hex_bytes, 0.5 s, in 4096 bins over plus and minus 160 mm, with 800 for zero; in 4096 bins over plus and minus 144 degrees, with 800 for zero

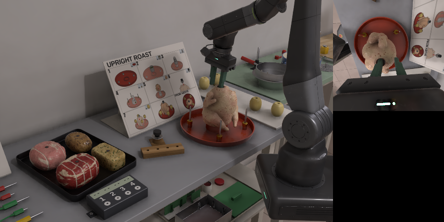R 205 572 1389, -6 100 6, -68 -8 73, 33. Camera 763, 1 45 89, 100 -2 0

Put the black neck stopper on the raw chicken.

80681267D8037FE800C03
